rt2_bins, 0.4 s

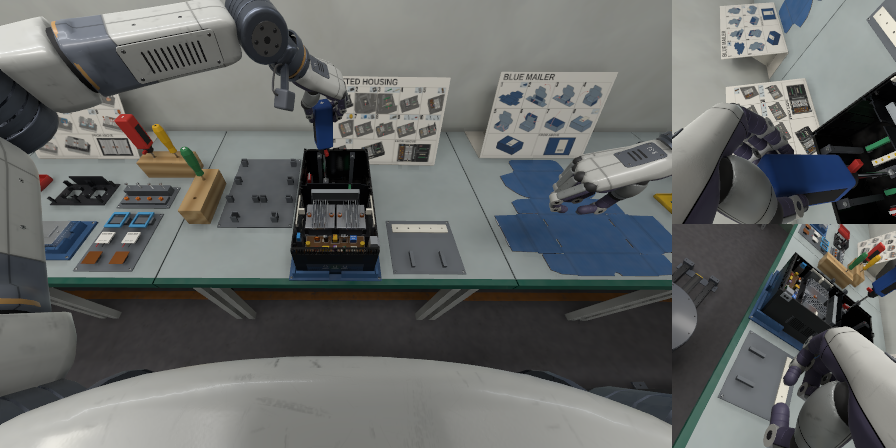R 390 -430 276, 0 0 -100, 8 100 0, 9, tips 17 30 107, 18 64 108, 6 44 74, -10 40 66, -21 39 60. L 631 28 327, 42 11 -90, -23 97 1, 36, tips 15 -20 124, 21 -71 126, 4 -70 125, -13 -70 122, -28 -66 109. Base. Head 0 54. Camera 123 0 611, 58 0 -81, 0 -100 0

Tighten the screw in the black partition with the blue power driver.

0 128 128 128 128 128 128 230 128 128 128 128 128 128 128 128 128 128 128 128 128 128 128 127 128 125 128 128 128 200 128 128 128 128 128 128 128 128 128 128 128 128 128 128 128 128 128 128 128 128
